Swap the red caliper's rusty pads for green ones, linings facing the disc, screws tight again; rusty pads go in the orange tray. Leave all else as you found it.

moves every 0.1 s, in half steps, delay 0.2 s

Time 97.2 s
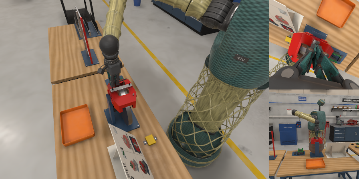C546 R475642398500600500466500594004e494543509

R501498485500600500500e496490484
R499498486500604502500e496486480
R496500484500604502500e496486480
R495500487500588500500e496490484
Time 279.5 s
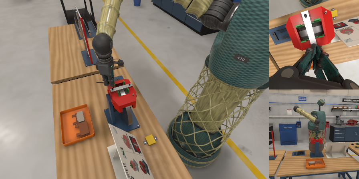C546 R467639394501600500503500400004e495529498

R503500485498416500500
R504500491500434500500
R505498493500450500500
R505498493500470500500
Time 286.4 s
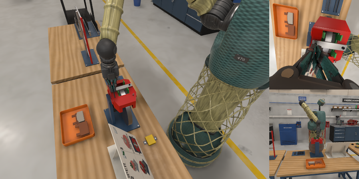C546 R473643392501600499598499520004e503502474

R515492505500408500500
R516496509500396500500
R514500509500394500500
R513500513500392500500
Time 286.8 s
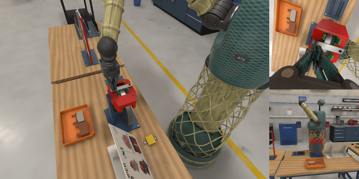C546 R475641393500600500582500557004e502505481

R509498514500394500500
R505498515500396498500
R502500516500394498500
R498502517500396500500
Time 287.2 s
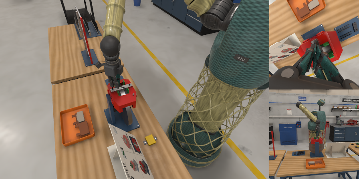C546 R477640396500600500518500598004e499514492

R495500515500398500500
R495498513500400500500
R492498512500398500500
R488498509500398500500
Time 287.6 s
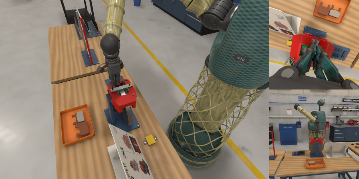C546 R476641399500600500444500583004e498521500

R485500507500400500500
R484500504500400500500
R486500501500400500500
R487500497500398500500
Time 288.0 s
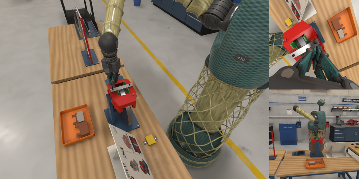C546 R473641401500600500405500532004e498526504

R487498495500398500500
R486498493500398500500
R487500489500398500500
R491500486500400500500
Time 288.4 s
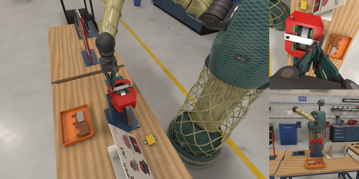C546 R469641401500600500414500450004e497531506

R493498485500398500500
R496498482500396500500
R498500482500396500500
R502498481498394500500
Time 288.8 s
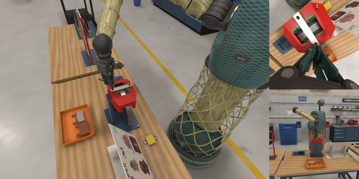C546 R467641398500600500471500404004e495533503

R506498482498394500500
R507500486500410500500
R506502490500436500500
R505502493500464500500
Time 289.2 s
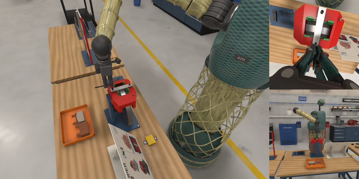C546 R467641394500600500546500411004e494535501

R503502497500484500500
hold
hold
hold
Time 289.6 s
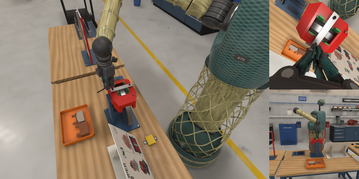C546 R468641393500600500566500424004e493535500

R502500498
R502502498500502500500
R502504498
R502506498
hold
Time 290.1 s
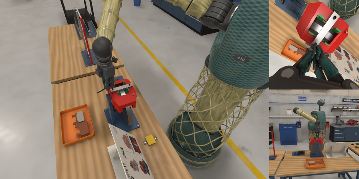C546 R468642393500600500565500424004e493535500

hold
hold
R497500507500546502500
R495500513500590502500
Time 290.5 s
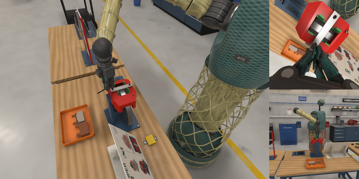C546 R468643393500600500565500424004e493535499

R495498515500604500500
R498498517500604500500
R502498516500606500500
R505498515502604502500
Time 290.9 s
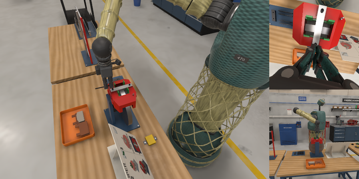C546 R467643396500600500509500400004e494534502

R509498514502604502500e513446483
R511498514500604500500e517430474
R515498511502604500500e514446480
R516498509502604500500e509466486
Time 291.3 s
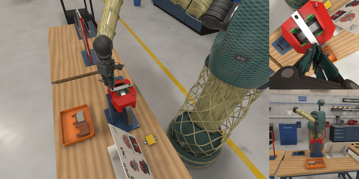C546 R468643399500600499437499422004e497525501

R517498504502604500500
R517500502500602500500
R518500498500600500500
R518498496500602500500
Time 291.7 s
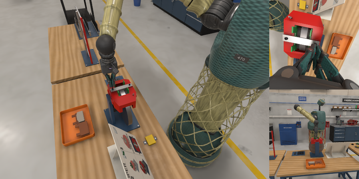C546 R471643401500600500401500488004e499518497

R517498492500604500500
R514500491500606500500
R513500487500606500500
R511500483500606500500
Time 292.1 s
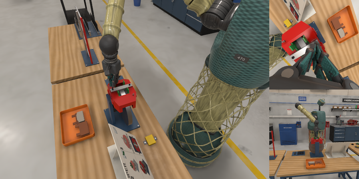C546 R475643400499600500420500560004e501510491

R506500482500608500500e514452435
R504500481500610500500e517450431
R500500482500610500500e519454428
R496500482500610502500
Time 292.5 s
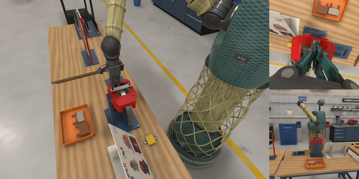C546 R477643397500600500487500599004e504501477

R492500483500608502500
R489500486500608502500
R487500489500610502500
R484500491501608504500
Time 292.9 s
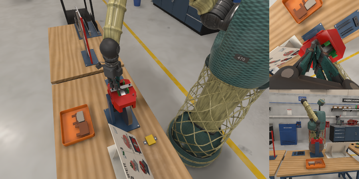C546 R476643393501600500563500577004e508493462

R484498493501596504500
R491492496500556502500
R500486500500504502500
R509488502500448500500
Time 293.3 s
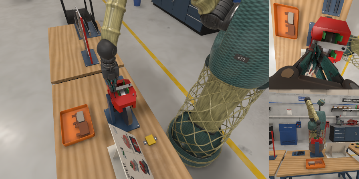C546 R473643391500600500599500515004e513487450

R516494507500410500500e481518562
R517498511500396500500e477526571
R515498511500394500500e476532577
R511498512500394498500e475540579
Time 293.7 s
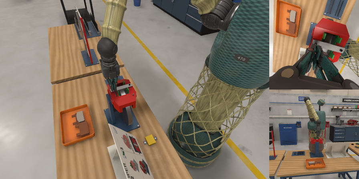C546 R474641392500600500589500546004e511489456

R510500516500394498500e476542577
R506500517500394500500e478544577
R502500516500394500500e481546572
R500498516500394500500
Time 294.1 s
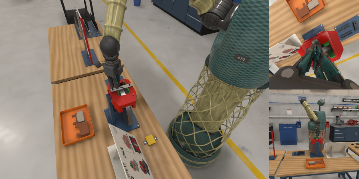C546 R477641395500600500520500598004e505499477

R498498517500394500500
R493500516500394500500
R490502512500394500500
R488500509500396500500
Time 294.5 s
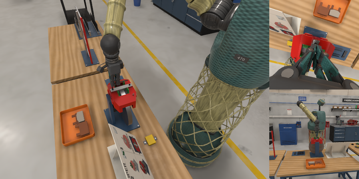C546 R476641399500600499444500583004e502509491

R485500507502398500500
R484498504500400500500
R485498499500398500500e492528518
R487500497500400500500e492524510
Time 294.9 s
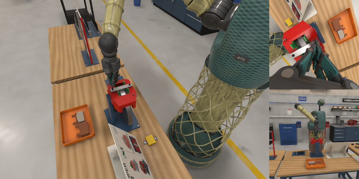C546 R473641401500600500402500521004e499518499

R486500493500398500500
R486500491500400500500
R487498489500398500500
R491498488500398500500
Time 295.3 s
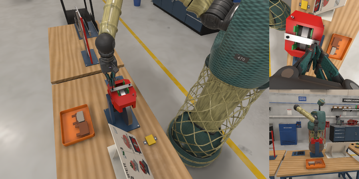C546 R469641400500600500414500449004e497524501

R493498485500396500500
R496500482500394500500
R500500480498392500500
R504500481498394500500
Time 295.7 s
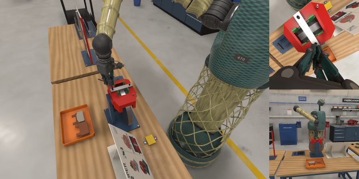C546 R467641398500600500464500407004e496527500

R507498484500396500500
R507498486500414500500
R506502490500440500500
R505504495500468500500
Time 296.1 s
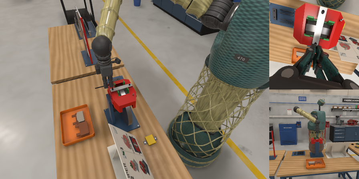C546 R467641394500600500548500412004e494531499

hold
hold
R500502500500500500500
R500504500
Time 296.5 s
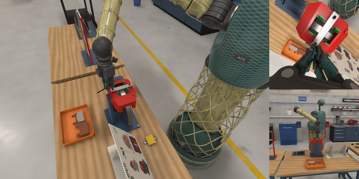C546 R468641393500600500565500424004e494531498

R502506500
R502506500
hold
R500500500500498500500
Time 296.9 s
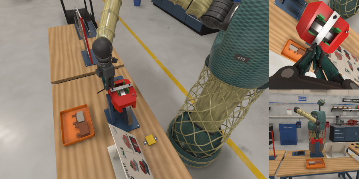C546 R468642393500600500565500424004e493532498

hold
hold
R497500507500546502500
R495498513500590502500e506484501
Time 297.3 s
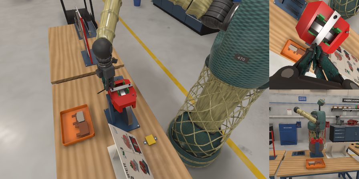C546 R468643393500600500566500425004e493532498

R495500515500606500500
R498500517502606500500
R502498516502604502500
R506498517502604502500
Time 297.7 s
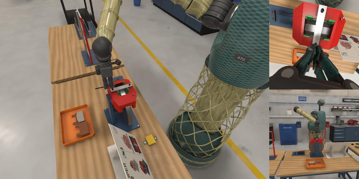C546 R467643395500600499519499402004e495530499

R507500515502604500500e510464492
R509500514500604500500e511460487
R513498511502604500500e511464487
R514498509502604500500
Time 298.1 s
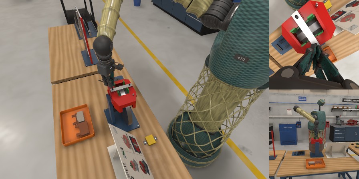C546 R468643399500600499445499416004e496525499

R516500507502606500500
R517500502500604502500
R518500500502604502500
R518500496502604500500
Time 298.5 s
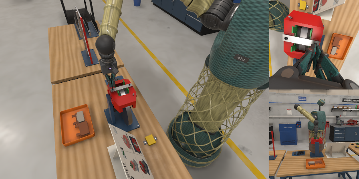C546 R471643401500600499402500479004e499518497

R517500492500606498500
R514500491500604500500e511454450
R511500487500604500500e513450440
R509500484502608500500
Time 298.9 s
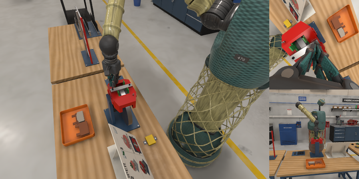C546 R474643400500600500415500553004e501510491

R506500482502610500500
R502500483500610502500
R498500482500610502500
R494500483500612502500e526456414
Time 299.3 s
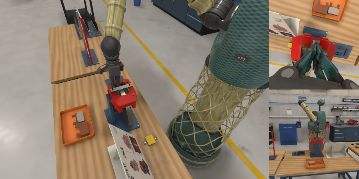C546 R477643397500600500478500598004e504500477

R492500483500610502500e529458411
R489500486500610502500e531462409
R485500489500610502500e531466409
R484500491503610503500e530472413
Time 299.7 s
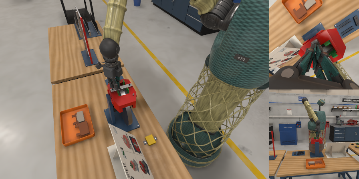C546 R476643394501600500556500583004e509492461

R484498493503592503500e525480431
R491492498502552502500e517486467
R500486500500498502500e504494509
R509488504500444502500e490504545
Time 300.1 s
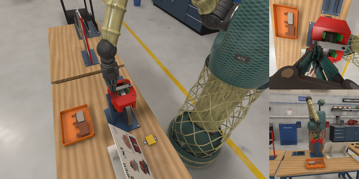C546 R473643391500600500599500515004e515486445

R516494507500408500500e479518568
R516498509500394498500e472526578
R513500511500392498500
R511500514500396498500
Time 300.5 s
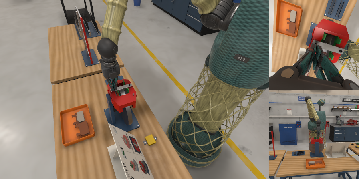C546 R475641392499600500582500557004e512489457

R510500516500396500500
R508500517500394500500
R504500516500394500500
R497498515500394498500e483546569
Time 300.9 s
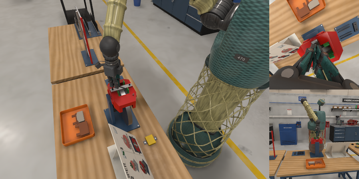C546 R476641395500600500527500596004e507495470

R495500515500394498500e485546563
R493500516500394500500
R490500512500394500500
R488498509500398500500
